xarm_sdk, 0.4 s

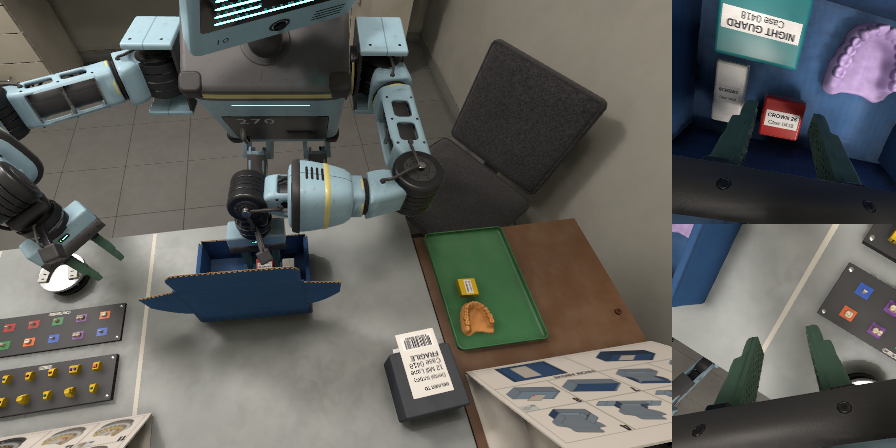R 515 -305 957, 9 28 -95, 76 -64 -12, 40. L 476 -23 865, 15 1 -99, 8 -100 0, 47. Base. Camera 848 93 1607, -54 6 -84, 5 100 4
right.set_servo_cartesian([514.8, -305.4, 956.5, -172.7, -15.8, 47.6])
right.set_gripper_position(309)
left.set_servo_cartesian([475.7, -22.6, 865.0, -179.9, -8.6, 4.3])
left.set_gripper_position(361)
base.move(0.0, 0.0, 0.0)

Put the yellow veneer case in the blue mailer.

right.set_servo_cartesian([514.5, -305.5, 956.8, -172.7, -15.8, 47.6])
left.set_servo_cartesian([476.3, 20.2, 933.5, -179.9, -8.6, 4.3])
base.move(-0.1, -0.1, 0.0)
